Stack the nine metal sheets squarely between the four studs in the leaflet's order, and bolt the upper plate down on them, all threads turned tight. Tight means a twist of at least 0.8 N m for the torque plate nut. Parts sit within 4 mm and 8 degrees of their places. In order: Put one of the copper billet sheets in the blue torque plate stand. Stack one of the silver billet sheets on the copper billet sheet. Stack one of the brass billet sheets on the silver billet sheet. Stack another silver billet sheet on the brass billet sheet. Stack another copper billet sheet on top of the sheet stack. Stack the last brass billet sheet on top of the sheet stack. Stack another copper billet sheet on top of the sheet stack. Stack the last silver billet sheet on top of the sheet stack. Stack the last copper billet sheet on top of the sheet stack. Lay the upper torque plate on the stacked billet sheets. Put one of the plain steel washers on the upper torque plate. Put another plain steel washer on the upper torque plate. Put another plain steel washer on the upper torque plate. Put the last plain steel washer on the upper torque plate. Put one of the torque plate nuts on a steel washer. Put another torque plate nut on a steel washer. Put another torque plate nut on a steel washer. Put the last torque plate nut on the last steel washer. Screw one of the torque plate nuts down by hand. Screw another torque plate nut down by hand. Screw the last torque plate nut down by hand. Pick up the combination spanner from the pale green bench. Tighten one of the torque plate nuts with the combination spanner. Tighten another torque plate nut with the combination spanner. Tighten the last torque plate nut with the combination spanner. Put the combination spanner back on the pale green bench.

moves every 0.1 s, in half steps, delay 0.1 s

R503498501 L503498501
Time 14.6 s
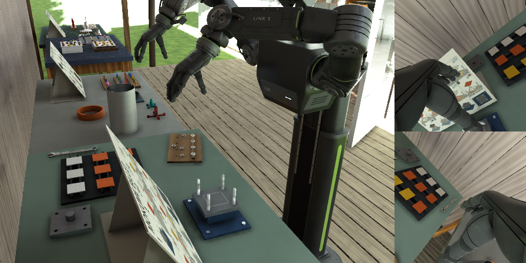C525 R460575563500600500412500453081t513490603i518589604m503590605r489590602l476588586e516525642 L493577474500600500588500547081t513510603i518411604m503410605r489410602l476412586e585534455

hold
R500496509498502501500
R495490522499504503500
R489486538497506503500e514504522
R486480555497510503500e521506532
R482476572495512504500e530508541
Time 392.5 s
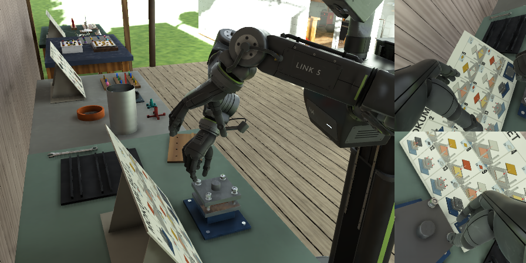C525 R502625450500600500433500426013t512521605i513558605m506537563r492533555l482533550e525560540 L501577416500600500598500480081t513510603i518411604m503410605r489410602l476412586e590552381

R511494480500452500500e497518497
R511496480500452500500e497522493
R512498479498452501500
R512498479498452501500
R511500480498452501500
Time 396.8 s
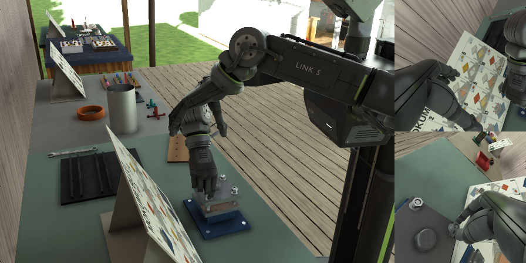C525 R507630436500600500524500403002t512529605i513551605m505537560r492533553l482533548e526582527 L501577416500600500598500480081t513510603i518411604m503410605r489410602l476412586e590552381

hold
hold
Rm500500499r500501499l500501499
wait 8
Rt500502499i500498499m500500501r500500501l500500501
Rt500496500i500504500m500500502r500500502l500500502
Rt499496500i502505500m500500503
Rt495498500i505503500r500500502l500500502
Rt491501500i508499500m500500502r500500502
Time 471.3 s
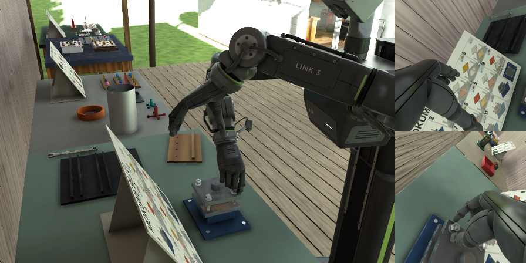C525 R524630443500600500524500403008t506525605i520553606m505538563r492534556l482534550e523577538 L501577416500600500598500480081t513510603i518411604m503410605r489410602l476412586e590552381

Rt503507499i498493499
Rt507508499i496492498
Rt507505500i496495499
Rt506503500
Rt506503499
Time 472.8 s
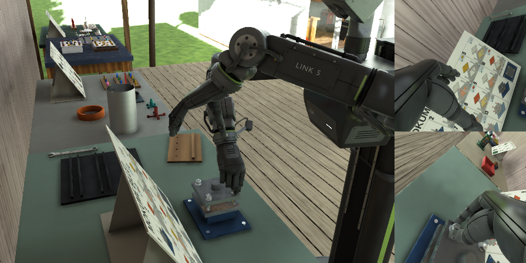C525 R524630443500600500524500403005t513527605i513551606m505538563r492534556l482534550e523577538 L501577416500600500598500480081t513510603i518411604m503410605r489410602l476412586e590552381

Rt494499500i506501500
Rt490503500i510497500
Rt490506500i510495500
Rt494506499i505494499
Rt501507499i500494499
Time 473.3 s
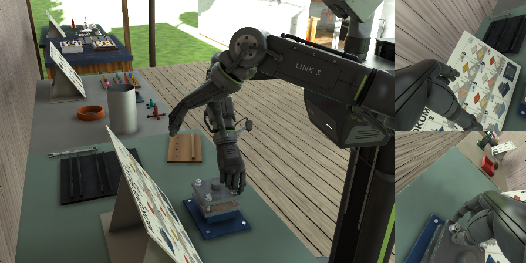C525 R524630443500600500524500403006t504526605i522551606m505538563r492534556l482534550e523577538 L501577416500600500598500480081t513510603i518411604m503410605r489410602l476412586e590552381

Rt505507499i496493499
Rt506507499i495493498
Rt506504500i497496499
hold
Rt507503499i498497498
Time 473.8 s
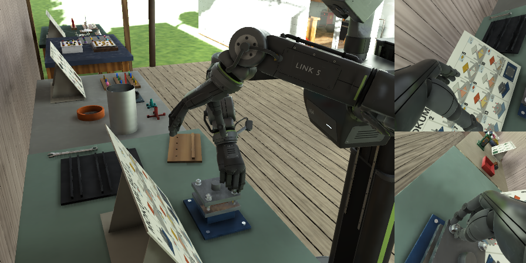C525 R524630443500600500524500403000t504532605i520546606m505538563r492534556l482534550e523577538 L501577416500600500598500480081t513510603i518411604m503410605r489410602l476412586e590552381

Rt507504499i497497499
Rt508504498i496497498
Rt508504498i496496498
Ri496495498
Rt506506498
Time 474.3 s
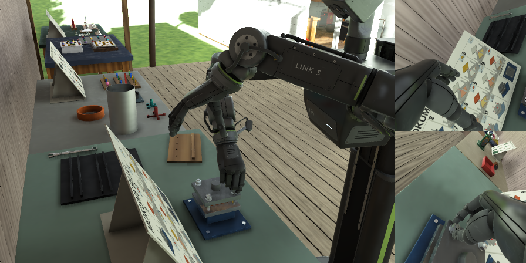C525 R524630443500600500524500403002t509529604i517549606m505538563r492534556l482534550e523577538 L501577416500600500598500480081t513510603i518411604m503410605r489410602l476412586e590552381

Rt505507498
Rt503498500i499502500
Rt502495500i499505500
Rt500496500i500504500
Rt496498500i504502500
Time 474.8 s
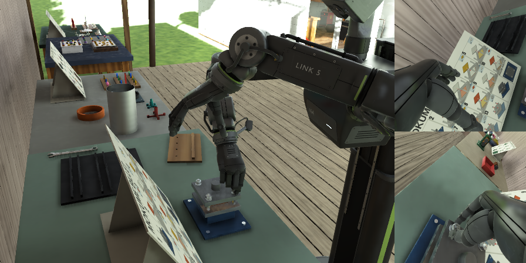C525 R524630443500600500524500403006t513526604i513552606m505538563r492534556l482534550e523577538 L501577416500600500598500480081t513510603i518411604m503410605r489410602l476412586e590552381

Rt491501500i508499500
Rt489504500i510496500
Rt492506500i507495500
Rt498507500i503494499
Rt504507500i498493499
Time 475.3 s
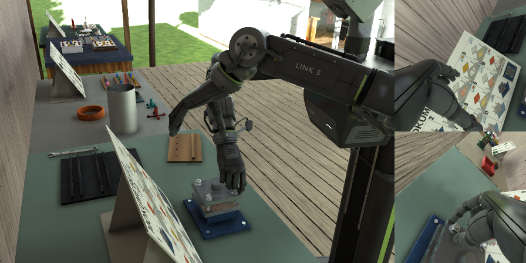C525 R524630443500600500524500403005t502527605i523551606m505538563r492534556l482534550e523577538 L501577416500600500598500480081t513510603i518411604m503410605r489410602l476412586e590552381

Rt506507499i495492498
Rt506504500i496495499
Ri497497499
Rt506503499
Rt507504499i497497499
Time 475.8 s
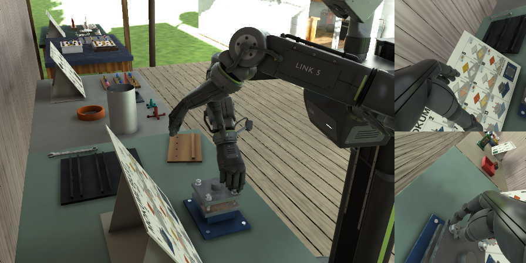C525 R524630443500600500524500403000t504531605i520546606m505538563r492534556l482534550e523577538 L501577416500600500598500480081t513510603i518411604m503410605r489410602l476412586e590552381

Ri497497498
Rt507504498i496496498
Rt507505498i496496498
Rt507506498i497495498
Rt506506498
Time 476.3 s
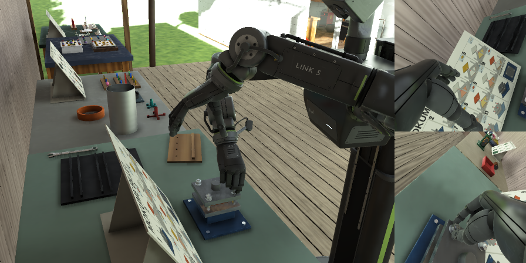C525 R524630443500600500524500403002t509529605i515549606m505538563r492534556l482534550e523577538 L501577416500600500598500480081t513510603i518411604m503410605r489410602l476412586e590552381

Rt503499500i499501500
Rt502496500i499504500
Rt501496500i499504500
Rt498497500i502503500
Rt493500500i507500500
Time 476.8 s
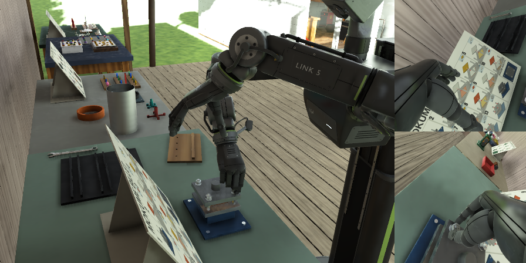C525 R524630443500600500524500403008t513525605i513553606m505538563r492534556l482534550e523577538 L501577416500600500598500480081t513510603i518411604m503410605r489410602l476412586e590552381

Rt489503500i510497500
Rt490505500i509495500
Rt495506500i504494500
Rt502507500i499493499
Rt506508499i496492498
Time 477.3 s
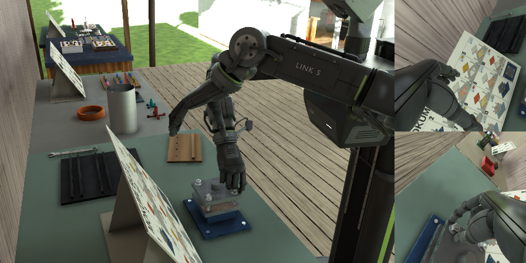C525 R524630443500600500524500403003t501528605i524549606m505538563r492534556l482534550e523577538 L501577416500600500598500480081t513510603i518411604m503410605r489410602l476412586e590552381

Rt507505499i496495498
Ri497497499
Rt506503500
Rt506504499i497497498
Rt507504499i497497498
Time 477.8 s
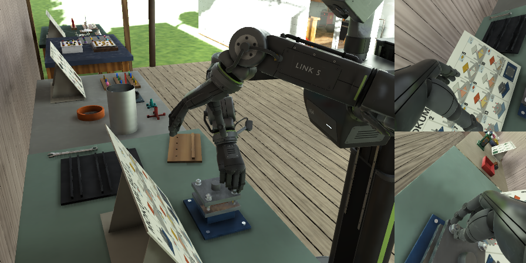C525 R524630443500600500524500403000t505531605i520546606m505538563r492534556l482534550e523577538 L501577416500600500598500480081t513510603i518411604m503410605r489410602l476412586e590552381

Rt507504498i496497498
Rt508505498i496496498
Rt507505498
Rt506506499i498494499
Rt503500500i498500500
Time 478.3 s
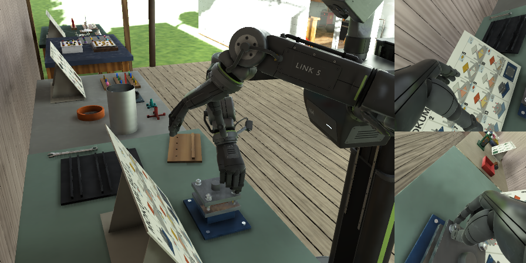C525 R524630443500600500524500403003t510528604i515549605m505538563r492534556l482534550e523577538 L501577416500600500598500480081t513510603i518411604m503410605r489410602l476412586e590552381

Rt503498500i499502500
Rt502495500i499505500
Rt500496500i501504500
R501500502t495498500i505502500
Rt490502500i509498500
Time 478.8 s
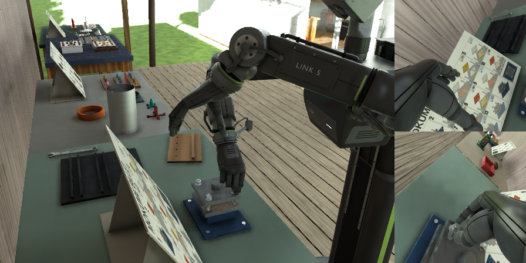C525 R524630443500600500524500403009t514524605i513554606m505538563r492534556l482534550e523577538 L501577416500600500598500480081t513510603i518411604m503410605r489410602l476412586e590552381

Rt489505500i510495500
Rt493506500i507494500
Rt499507499i501494499
Rt504508499i496493498
Rt506508499i495492498
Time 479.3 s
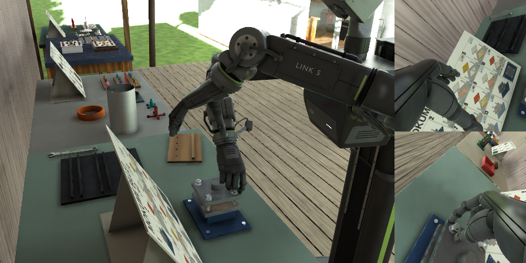C525 R524630442500600500524500403001t502529605i524548606m505538563r492534556l482534550e523578538 L501577416500600500598500480081t513510603i518411604m503410605r489410602l476412586e590552381

Rt506504500i497496499
hold
Rt506503499i497497498
Rt507503499
Rt507504498i496497498
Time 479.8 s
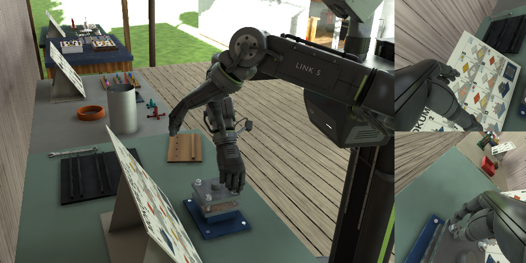C525 R524630443500600500524500403000t505531605i520547606m505538563r492534556l482534550e523578538 L501577416500600500598500480081t513510603i518411604m503410605r489410602l476412586e590552381

Rt507504499i496496499
Rt507505498i496495498
Rt507506498
Ri499494498
Rt503499500i499501500
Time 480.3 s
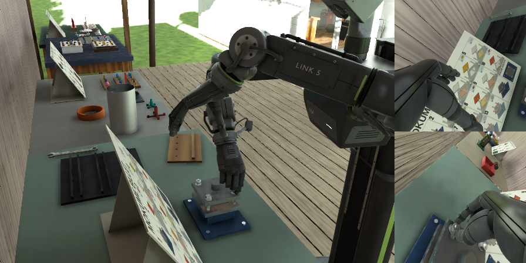C525 R524630442500600500524500403003t511528605i514549606m505538563r492534556l482534550e523578538 L501577416500600500598500480081t513510603i518411604m503410605r489410602l476412586e590552381

Rt502496500i499504500
Rt501496500i499505500
Rt497497500i503503500
Rt492500500i508500500
Rt489504500i510496500
